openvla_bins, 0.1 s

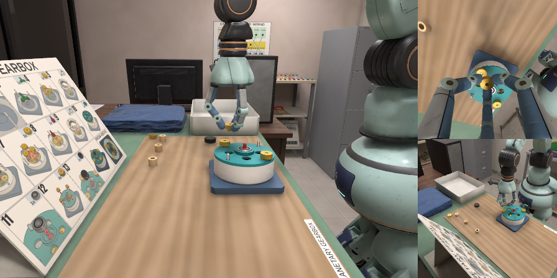R 50 -34 628, -1 95 31, 100 4 -9, 20, tips 0 -18 145, 15 8 144, -15 9 145. Base. Camera 288, 1 -95 -31

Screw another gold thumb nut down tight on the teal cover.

126 133 114 129 118 125 9 128 128 128 128 128 128 128 128 128 128 128 128
